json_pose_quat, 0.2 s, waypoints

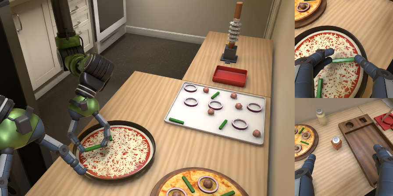R 472 -453 1026, 58 -35 -74, -42 -90 10, 126, tips 0 -75 146, 12 74 147, -12 74 147. L 405 -181 860, 43 -49 -76, -83 -55 -11, 48, tips 0 33 145, 12 -30 146, -12 -34 147. Base. Camera 741 -688 1439, -26 78 -57, 95 32 0
{"right": {"position": [0.472, -0.453, 1.026], "rotation": [0.121, 0.915, -0.182, 0.340], "gripper": 0.126, "thumb": [0.000, -0.075, 0.146], "index": [0.012, 0.074, 0.147], "middle": [-0.012, 0.074, 0.147]}, "left": {"position": [0.405, -0.181, 0.860], "rotation": [0.119, 0.818, -0.457, 0.329], "gripper": 0.048, "thumb": [0.000, 0.033, 0.145], "index": [0.012, -0.030, 0.146], "middle": [-0.012, -0.034, 0.147]}, "base": [0.000, 0.000, 0.000]}

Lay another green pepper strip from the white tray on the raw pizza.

{"left": {"position": [0.404, -0.182, 0.850], "gripper": 0.034, "thumb": [0.000, 0.030, 0.145], "middle": [-0.012, -0.029, 0.146]}}
